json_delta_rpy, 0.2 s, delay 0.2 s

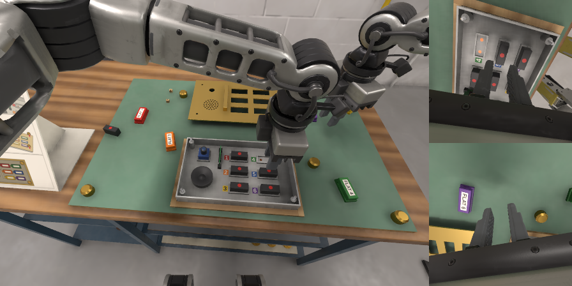R 464 -284 88, 0 0 -100, -95 -30 0, 23. L 343 -120 88, 0 0 -100, -100 5 0, 23. Base. Head 0 53. Camera 114 -1 449, 60 0 -80, 0 -100 0

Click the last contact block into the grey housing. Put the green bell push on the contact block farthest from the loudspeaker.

{"base": {"forward": 0.0, "left": -0.1, "turn_left": -0.1}}
